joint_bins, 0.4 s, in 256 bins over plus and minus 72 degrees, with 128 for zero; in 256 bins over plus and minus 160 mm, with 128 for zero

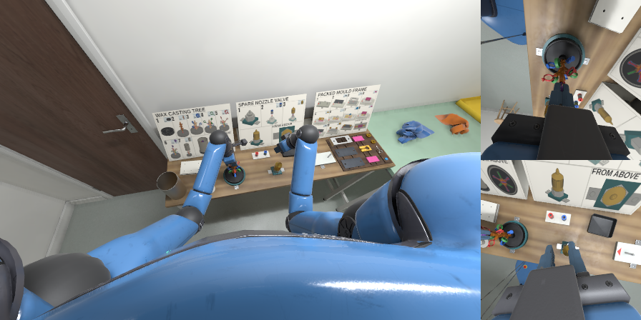R joints 16 6 118 15 -104 -30, 510 -283 218, 39 15 -91, 35 -94 0, 30. L joints -27 20 88 12 -102 121, 504 -49 150, 1 -24 -97, 100 2 0, 4. Torso joints 815. Base. Camera 96 -11 875, 50 -9 -86, -17 -99 0

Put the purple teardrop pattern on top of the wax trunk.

128 128 128 128 128 128 80 128 128 127 128 129 128 72 128 128 128 128
